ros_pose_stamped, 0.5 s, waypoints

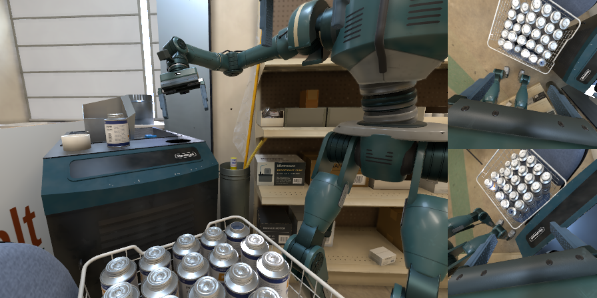R 413 -397 935, 13 43 -89, 74 -64 -20, 110. L 413 -50 1062, 0 0 -100, 0 -100 0, 110. Camera 744 141 941, -65 -73 -20, -74 67 -1
right_pose: {position: {x: 0.4133, y: -0.3968, z: 0.9347}, orientation: {x: -0.892, y: -0.386, z: -0.152, w: 0.178}}
right_gripper: {position: 0.1100}
left_pose: {position: {x: 0.4132, y: -0.0505, z: 1.0616}, orientation: {x: 1.000, y: 0.000, z: 0.000, w: 0.000}}
left_gripper: {position: 0.1100}

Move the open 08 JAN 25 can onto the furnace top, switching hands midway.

right_pose: {position: {x: 0.4315, y: -0.3786, z: 0.9072}, orientation: {x: -0.854, y: -0.441, z: -0.177, w: 0.213}}
left_pose: {position: {x: 0.4131, y: -0.0504, z: 1.0616}, orientation: {x: 1.000, y: 0.000, z: -0.001, w: 0.000}}
